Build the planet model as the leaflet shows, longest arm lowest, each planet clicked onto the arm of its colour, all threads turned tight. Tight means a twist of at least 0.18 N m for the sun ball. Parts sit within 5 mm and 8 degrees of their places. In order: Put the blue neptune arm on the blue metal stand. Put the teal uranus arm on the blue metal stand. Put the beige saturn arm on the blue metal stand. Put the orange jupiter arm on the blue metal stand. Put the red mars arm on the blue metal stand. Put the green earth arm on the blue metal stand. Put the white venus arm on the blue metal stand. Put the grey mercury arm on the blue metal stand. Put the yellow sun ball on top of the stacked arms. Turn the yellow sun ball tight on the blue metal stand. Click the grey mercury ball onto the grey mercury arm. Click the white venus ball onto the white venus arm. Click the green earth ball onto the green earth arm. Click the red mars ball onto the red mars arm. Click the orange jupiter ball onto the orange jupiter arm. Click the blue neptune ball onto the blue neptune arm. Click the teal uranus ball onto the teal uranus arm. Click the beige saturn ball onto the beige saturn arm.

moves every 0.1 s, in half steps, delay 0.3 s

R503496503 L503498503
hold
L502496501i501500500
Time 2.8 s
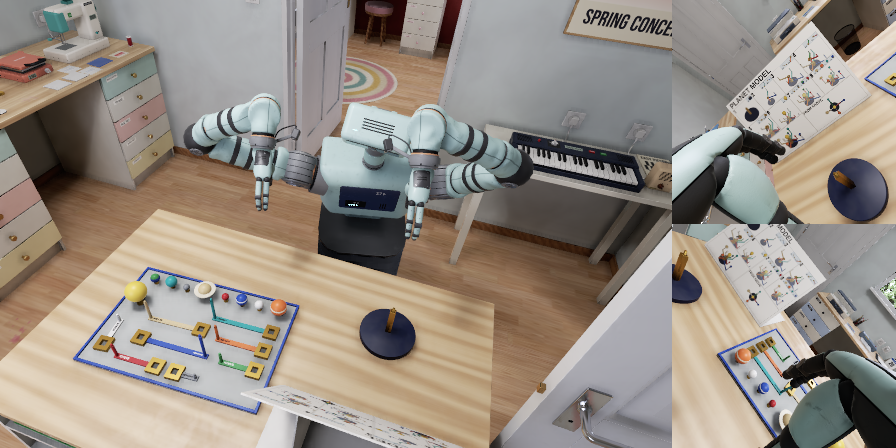C543 R467666453500600500493500400081t513490603i520589604m505590605e414661509 L550648415500600500507500600081t513510603i520411604m505410605e618637454

Lm501500500
Li502500500m502500500
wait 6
Ri501500500
Rm501500500
Ri502500500m502500500
hold
hold
hold
hold
R499498502i500499500
R480504502500504500500t500506501i500491501m500494500
R455510503499510498500t500511501i500486501m500488500
R428518502499514498500t500512501i500486501m500488500
R405526503499518498500t500512500i500488500m500488500
R395528503499522496500t500511500i500495500m500488500
R392530502499522496500t500505500i500496500m500495500e495548556
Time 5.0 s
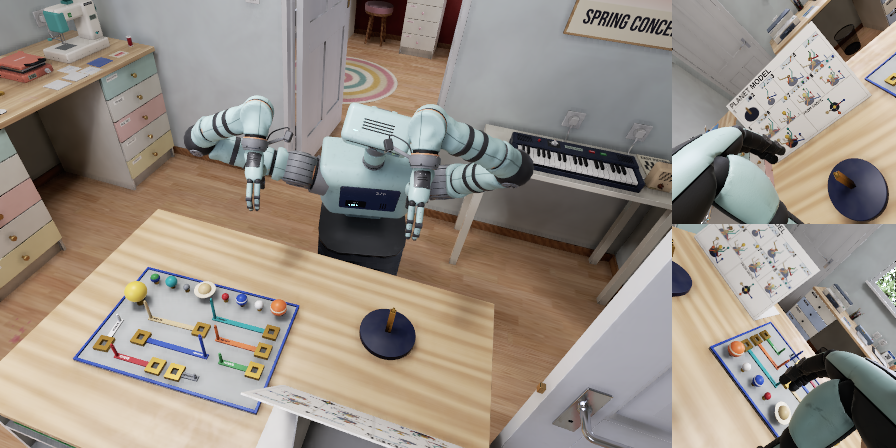C543 R460668453501600500488500401070t513497605i520578605m505582605e413664513 L550648414500600500507500600081t513510603i520411604m505410605e618637454

R392530502498522499500t500506500i500497500m500495500e498546544
R392530502498522499500t500504500m500499500e501542539
R392530502499522498500t501515498i500493499m500493498e503534530
R390530501499522498500t500501500i500499500m500499500e502530522
R390530501498522499500t501512498i500494499m500493499e502524514
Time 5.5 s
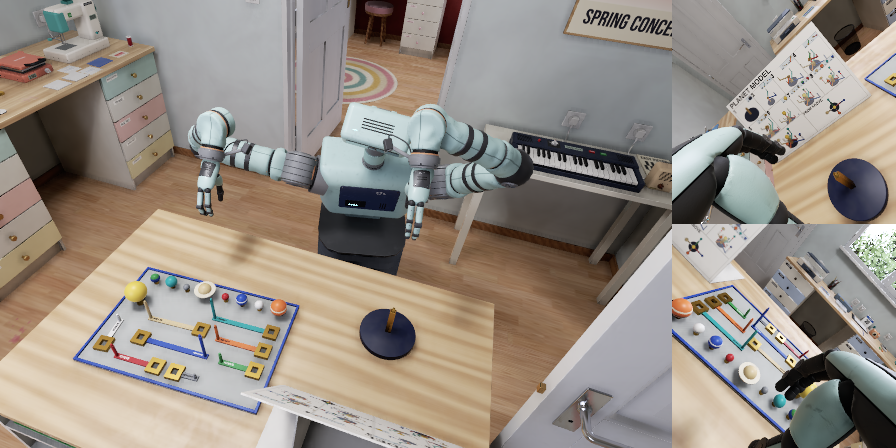C543 R430677453505600498468500405048t513509605i520569606m505570605e411677529 L550648415500600500507500600081t513510603i520411604m505410605e618637454

R392530502498524499500t499495501i500502500m500501501e504512520
R392530502496524499500
R392528502496522499500 L503498503
R394528502498520499500t500496500e498504492
R402526501498520501500e495506483
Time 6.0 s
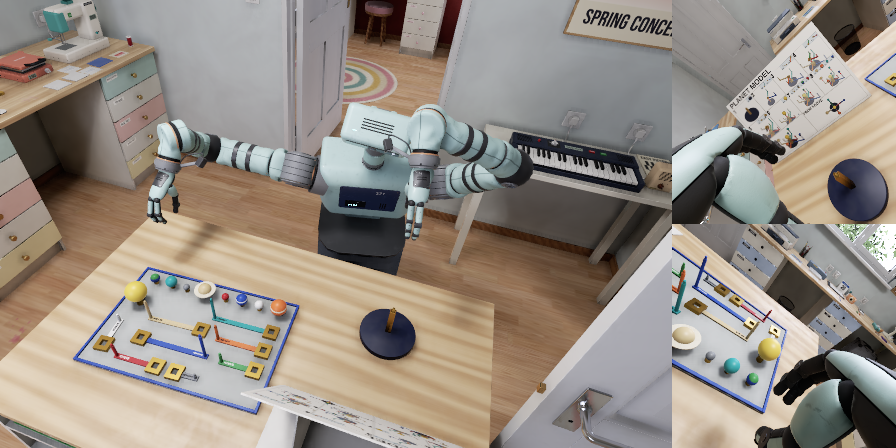C543 R400687453509600496449501414035t513517604i520564605m505565605e412685535 L550648415500600500507500600081t513510603i520411604m505410605e618637454

R428520502498516501500e496498485
R454510501496510501500e497494488
R477500500497506503500e498496492
Re498500494
R502496501
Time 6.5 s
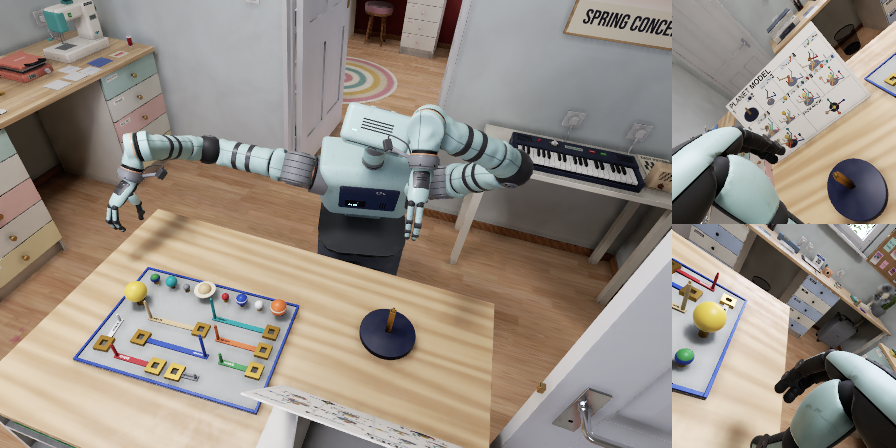C543 R375695453511599493436501423043t513511605i520567605m505567605e411685534 L550649414500600500507500600081t513510603i520411604m505410605e618637454

hold
hold
hold
R503492503
R505490503
hold
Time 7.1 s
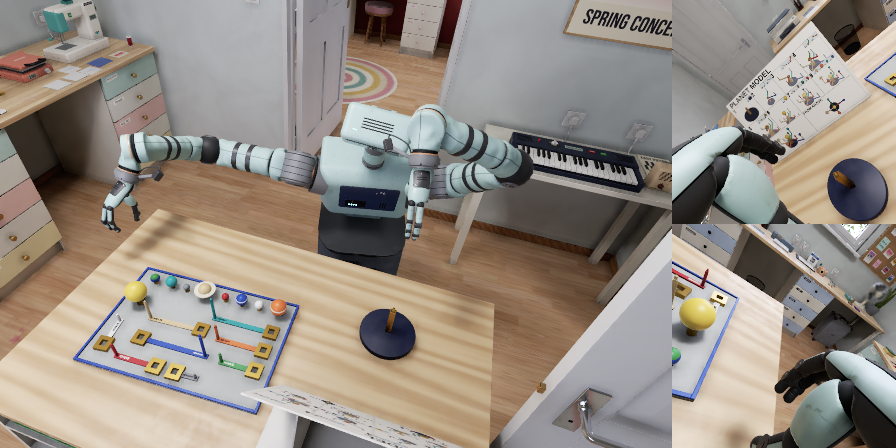C543 R373695453509599492435500424043t513511605i520567605m505567605e411685534 L550649415500600500507500600081t513510603i520411604m505410605e618637454

hold
hold
R503492503e500486500 L503492503
R504482505e503460512 L504482505e498484509
R504470505e505436517 L502472508498500501500e501466518
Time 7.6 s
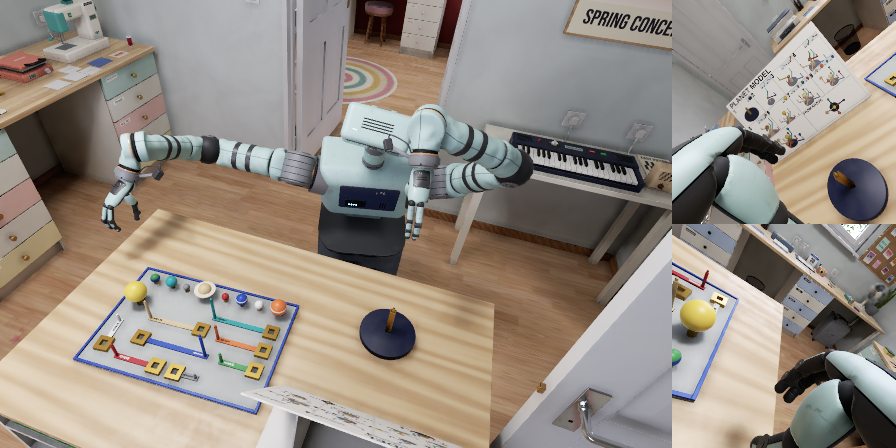C543 R373694453509599492434500424043t513511605i520567605m505567605e411685534 L550649415500600500507500600081t513510603i520411604m505410605e618637454

R504460507498500501500e506422519 L503462512e500456521
R502454506e504414515 L503454510498500501500e497452520
R501448504e505414509 L503448503e495448518
R502444501e504416507 L502446501e493446519
R502448501e502424506 L502452501e494450516
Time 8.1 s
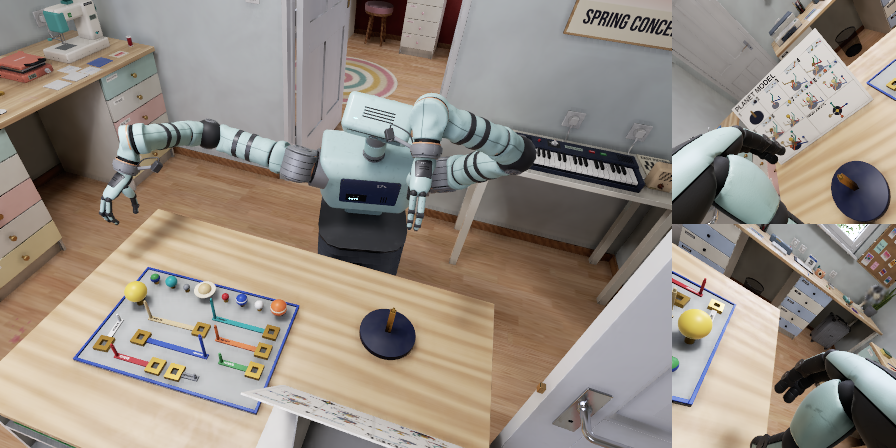C543 R373688454509599491434499425043t513511605i520567605m505567605e412673538 L550642416500600499507501600081t513510603i520411604m505410605e618630458

R502452501e501430504 L502454501e496452514
R502454501e501432504 L502456501e496454514
R502456501e501436502 L502458501e495456512
R502454501e500440500 L502456501e495458512
R502456501e500444500 L502458501e495460510
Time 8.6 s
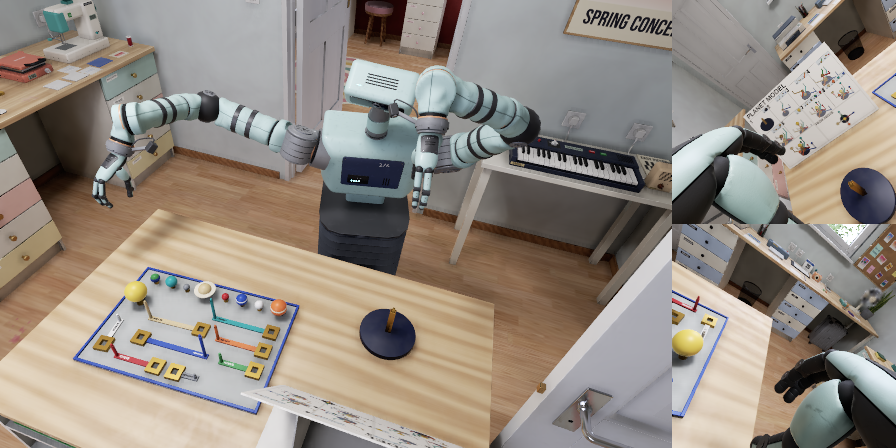C543 R373674454509599491435499424043t513511605i520567605m505567605e413652541 L550628416500600499507501600081t513510603i520411604m505410605e617615464

R502458501e500448500 L502460501e495460510
R504458501e499448498 L502460501e495460510
R502456501e499450498 L502458501e494460508
R502456501e499450496 L504458501e494460508
R502458501e499450498 L502460501e494462508
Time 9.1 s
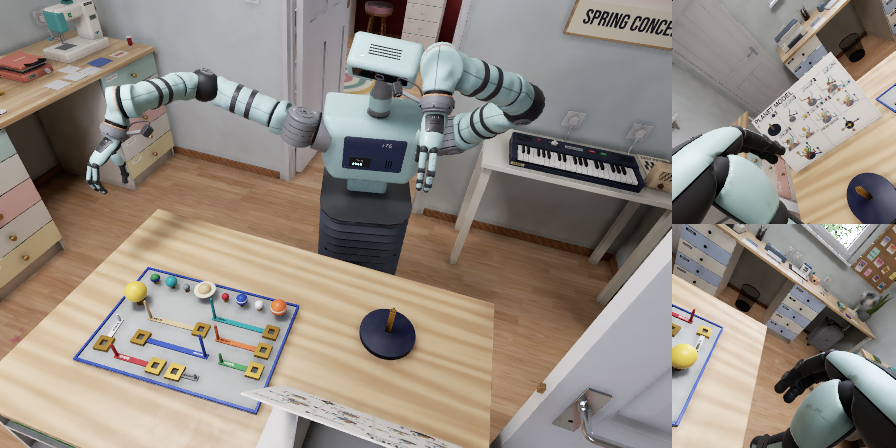C543 R373663454509599491435499424043t513511605i520567605m505567605e414635542 L550617416500600499507501600081t513510603i520411604m505410605e616602468

R502460501e499454496 L502460501e494462506
R502456499e499454496 L502458501e492460507
R502456499e499454496 L502458501e494460506
R502456501e499454496 L504458499e492460507
R504456501e499456496 L502460499e492462507
